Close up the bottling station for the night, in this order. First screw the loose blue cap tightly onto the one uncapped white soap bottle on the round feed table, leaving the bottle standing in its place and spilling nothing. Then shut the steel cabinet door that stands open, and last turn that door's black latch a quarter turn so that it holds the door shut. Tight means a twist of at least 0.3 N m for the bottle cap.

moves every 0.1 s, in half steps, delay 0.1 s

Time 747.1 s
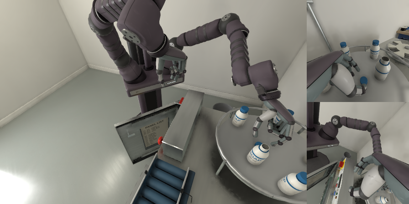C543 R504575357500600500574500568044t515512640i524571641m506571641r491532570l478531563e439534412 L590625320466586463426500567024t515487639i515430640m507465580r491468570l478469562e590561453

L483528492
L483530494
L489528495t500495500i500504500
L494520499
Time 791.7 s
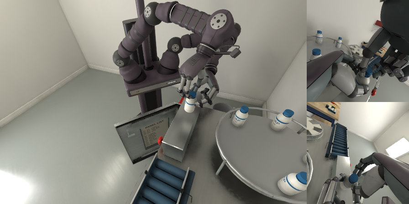C543 R527594358500600500415500448039t512515639i525567640m506570641r491535561l477534555e493539449 L530604357427550454447500585036t522491640i523439641m506441641r491463558l477464552e610581481

R498498502500498500500i499502501r500498506l500499506
R498498502500486500500t501501500i499498500r500498506l500499505
R496498500500474500500i500498500
R496498500500464500500
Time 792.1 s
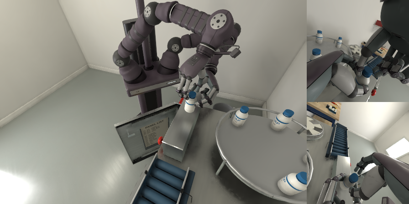C543 R527594358500600500417500445045t514512639i524572640m506572640r491532569l478532562e492538450 L530604357427550454447500585036t519491640i523440641m507440641r491463558l477464552e610581481

R496496502500462500500r500500501 Lt499466493
R498492502500472500500
R496484502500484500500
R494472501 Lt499466492
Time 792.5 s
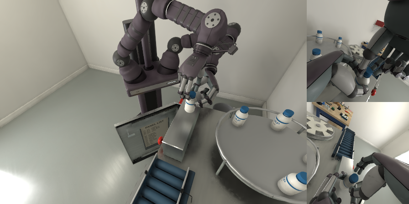C543 R527593358499600500429500430045t515512639i524572640m506572640r491532570l478532562e488534453 L530604357427550454447500585036t518491640i523440641m507440641r491463558l477464552e610581481

R488460499 L500498500500498500500e498494500
R472452499 L505494493500492500500
R454450499 L516492482500482500500
R429452495 L533486465500466500500
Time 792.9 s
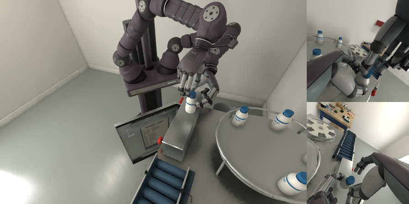C543 R525587358499600500430500429045t515512639i524572640m506572640r491532570l478532562e485532453 L531604356428550452445500583036t516490640i524440641m507439641r491463558l477464552e610580480

R410460489498498498500 L549482449500452500500
R395470474496494498500 L562478435500440500500e484496441
R385484459492490499500 L567476427500434500500e475484428
R379498436486486499500t501508499i499496499m500497499r500500499 L571476423500432500500e465478417
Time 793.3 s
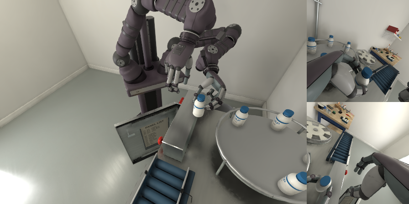C543 R513581356500600499430499428045t515512639i524572640m506572640r491532570l478532562e478527455 L538601348440550437428500569036t516490640i524440641m507439641r491463558l477464552e609581475

R377512416480482500500t500503500i500497500m500497500r500500501 L572476420498432500500e459478412
R374522402476478500500t501510499i499495499m500495499r500500499l500500499 L574482418498436500500
R369528399474474501500t500498501i500499501m500499501r500500501l500500501 L574486416500440500500
R363534401470470499500t500507499i500497499m500497499r500500499l500500499 L576492414500444500500
